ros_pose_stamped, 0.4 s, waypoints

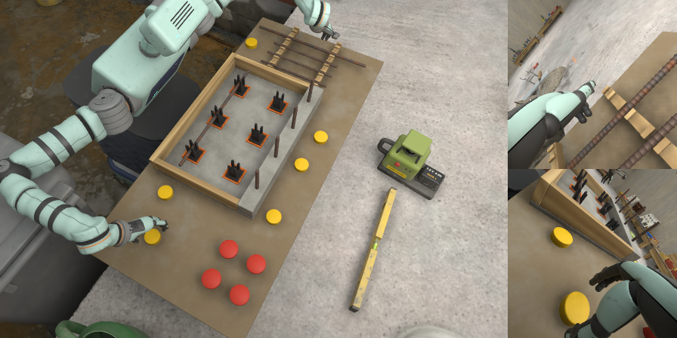R 437 -452 240, 1 0 -100, 50 87 0, 66, tips 12 0 105, 18 78 106, 3 78 106. L 570 430 258, 0 -10 -99, 0 -99 10, 0, tips 54 -80 67, 20 -67 89, 4 -71 94. Base. Camera 844 -593 1217, -22 41 -88, 88 48 0
right_pose: {position: {x: 0.4369, y: -0.4517, z: 0.2402}, orientation: {x: 0.256, y: 0.967, z: 0.001, w: 0.003}}
right_gripper: {position: 0.0659}
right_thumb: {thumb_x: 0.0121, thumb_y: -0.0004, thumb_z: 0.1045}
right_index: {index_x: 0.0178, index_y: 0.0781, index_z: 0.1059}
right_middle: {middle_x: 0.0030, middle_y: 0.0782, middle_z: 0.1055}
left_pose: {position: {x: 0.5700, y: 0.4304, z: 0.2584}, orientation: {x: 0.999, y: -0.002, z: 0.002, w: 0.050}}
left_gripper: {position: 0.0000}
left_thumb: {thumb_x: 0.0537, thumb_y: -0.0803, thumb_z: 0.0671}
left_index: {index_x: 0.0197, index_y: -0.0672, index_z: 0.0886}
left_middle: {middle_x: 0.0038, middle_y: -0.0709, middle_z: 0.0935}
base: {forward: 0.0000, left: 0.0000, turn_left: 0.000}

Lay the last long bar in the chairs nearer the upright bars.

right_pose: {position: {x: 0.4369, y: -0.4517, z: 0.2401}, orientation: {x: 0.256, y: 0.967, z: 0.001, w: 0.003}}
right_gripper: {position: 0.0658}
right_thumb: {thumb_x: 0.0122, thumb_y: -0.0003, thumb_z: 0.1045}
right_index: {index_x: 0.0177, index_y: 0.0777, index_z: 0.1058}
right_middle: {middle_x: 0.0030, middle_y: 0.0776, middle_z: 0.1055}
left_pose: {position: {x: 0.5699, y: 0.4300, z: 0.2553}, orientation: {x: 0.999, y: 0.003, z: 0.002, w: 0.050}}
left_thumb: {thumb_x: 0.0535, thumb_y: -0.0808, thumb_z: 0.0671}
left_index: {index_x: 0.0197, index_y: -0.0671, index_z: 0.0885}
left_middle: {middle_x: 0.0037, middle_y: -0.0710, middle_z: 0.0937}
